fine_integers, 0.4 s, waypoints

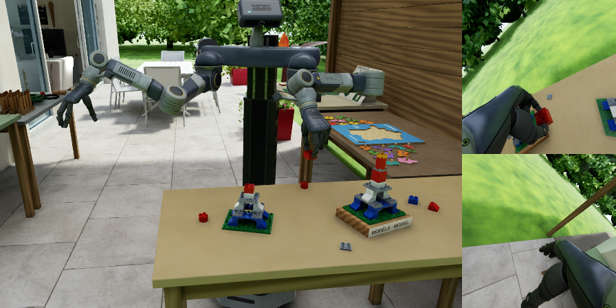R 562 -539 298, 0 -1 -100, 91 -41 0, 96, tips 15 -12 123, 21 106 124, 4 106 125, -13 107 122, -28 104 102. L 516 293 248, -1 0 -100, -80 -60 0, 16, tips 15 -25 124, 15 -67 125, 7 -45 62, -10 -43 56, -22 -41 51. Base. Camera 1654 354 632, -91 -26 -33, -28 96 0
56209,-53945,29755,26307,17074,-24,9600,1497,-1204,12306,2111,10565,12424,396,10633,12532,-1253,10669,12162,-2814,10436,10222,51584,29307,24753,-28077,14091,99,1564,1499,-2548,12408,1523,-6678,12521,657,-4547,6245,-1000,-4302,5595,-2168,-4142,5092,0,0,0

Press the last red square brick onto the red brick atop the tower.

56207,-53963,29733,26313,17080,-14,9600,1492,-1200,12307,2113,10562,12425,393,10631,12533,-1256,10666,12164,-2815,10434,10224,57190,15819,20697,-24705,19392,-5,16,1603,-3911,12012,1720,-5279,12124,659,-4549,6237,-1013,-4329,5573,-2130,-4142,5093,-7,-7,-2
